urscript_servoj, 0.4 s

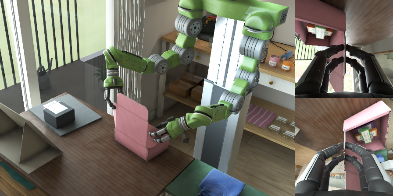R joints 13 6 61 51 76 -129 -106, 623 -194 1063, 31 43 -85, -86 50 -6, 0, tips 18 -4 146, 18 8 146, -18 7 146, -18 -5 145. L joints 6 1 50 60 81 -105 -121, 626 70 1035, 36 -71 -61, 90 43 4, 0, tips 18 7 145, 18 -5 145, -18 -5 146, -18 7 145. Torso joints 777. Base. Camera 1582 866 1968, -64 -57 -51, -69 73 5
servoj([0.2232, 0.1127, 1.0654, 0.8881, 1.3323, -2.2497, -1.8577]) # right
rq_move(255) # right
set_thumb([0.018, -0.004, 0.146]) # right
set_index([0.018, 0.008, 0.146]) # right
set_middle([-0.018, 0.007, 0.146]) # right
set_ring([-0.018, -0.005, 0.145]) # right
servoj([0.1099, 0.0181, 0.8658, 1.0472, 1.4193, -1.8382, -2.1098]) # left
rq_move(255) # left
set_thumb([0.018, 0.007, 0.145]) # left
set_index([0.018, -0.005, 0.145]) # left
set_middle([-0.018, -0.005, 0.146]) # left
set_ring([-0.018, 0.007, 0.145]) # left
set_torso([0.777])
set_base([0.000, 0.000, 0.0000])

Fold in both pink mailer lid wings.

servoj([0.1049, -0.3313, 1.1227, 1.3575, 0.8599, -1.8087, -1.4844]) # right
set_thumb([0.018, 0.024, 0.127]) # right
set_index([0.018, -0.029, 0.119]) # right
set_middle([-0.018, -0.030, 0.119]) # right
set_ring([-0.018, 0.030, 0.119]) # right
servoj([-0.1256, -0.4360, 0.8923, 1.5011, 0.6745, -1.1450, -1.7455]) # left
set_thumb([0.019, -0.019, 0.128]) # left
set_index([0.018, 0.032, 0.117]) # left
set_middle([-0.018, 0.034, 0.116]) # left
set_ring([-0.018, -0.030, 0.118]) # left
set_base([0.000, 0.000, 0.0003])
